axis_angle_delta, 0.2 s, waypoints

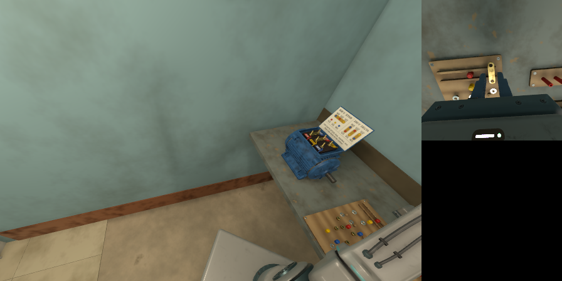R 441 -415 38, 0 1 -100, -81 -59 0, 23. Base. Camera -3 181 749, 64 26 -73, 38 -92 0

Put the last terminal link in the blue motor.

position: 0.1 0.0 -1.3; rotation: -0.68 -0.03 -0.73 0.2
base: 0.1 0.0 -0.1
